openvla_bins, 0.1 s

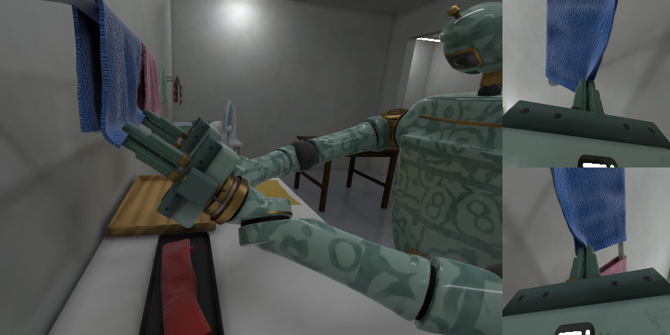R -184 -88 472, -75 -53 -40, 61 -79 -9, 3. L -143 -37 318, -79 -56 -27, -59 80 7, 4. Base. Camera 386, 6 -96 -26

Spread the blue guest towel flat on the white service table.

128 128 128 128 128 128 11 128 128 128 128 128 128 11 128 128 128
